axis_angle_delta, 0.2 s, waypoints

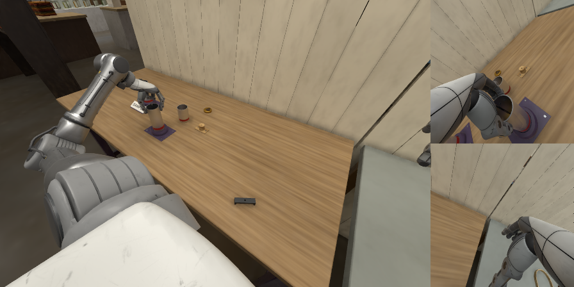R 557 -39 333, 0 0 -100, 100 -8 0, 104, tips 9 -10 133, 25 112 135, 7 113 135, -11 113 131. L 318 743 131, -4 -1 -100, -100 9 3, 49, tips 13 -14 134, 25 -80 135, 7 -78 135, -11 -46 60. Base. Camera 107 64 545, 47 54 -70, 75 -66 0

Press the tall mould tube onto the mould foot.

right position: 0.0 0.0 -0.1
left position: -0.1 -0.2 -1.8; rotation: 0.85 -0.30 -0.43 0.8; gripper: 3.4; thumb: -0.1 -3.9 -1.0; index: -0.2 2.0 -0.5; middle: -0.1 1.9 -0.7; ring: 0.0 0.1 0.0
